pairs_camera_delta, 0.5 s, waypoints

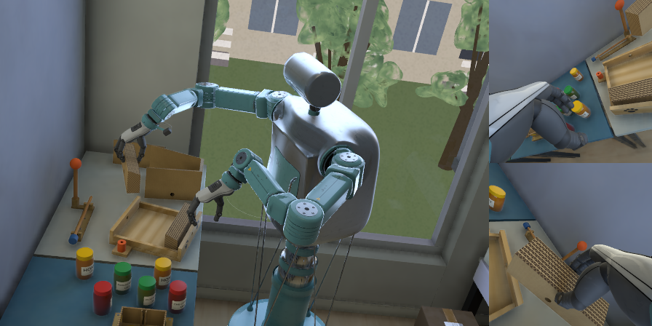R -402 -17 1966, -16 85 50, -94 1 -33, 39, tips 16 18 124, 21 72 125, 4 72 125. L -118 169 1686, -14 87 46, 92 -6 38, 55, tips 15 -12 124, 21 -82 125, 4 -82 125. Base. Camera 1941, 14 -87 -46

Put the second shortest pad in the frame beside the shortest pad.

R: position x=+130 y=+52 z=-123 rotation rx=-0.9 ry=+21.5 rz=+11.6 grip=-15 thumb thumb_x=+1 thumb_y=+10 thumb_z=-2 index index_x=+0 index_y=-6 index_z=-1 middle middle_x=+0 middle_y=-4 middle_z=-1 | L: position x=+0 y=+0 z=+0 grip=+1 thumb thumb_x=+0 thumb_y=+0 thumb_z=+0 index index_x=+0 index_y=+0 index_z=+0 middle middle_x=+0 middle_y=+0 middle_z=+0 | base forward=+0 left=+0 turn_left=+0.0
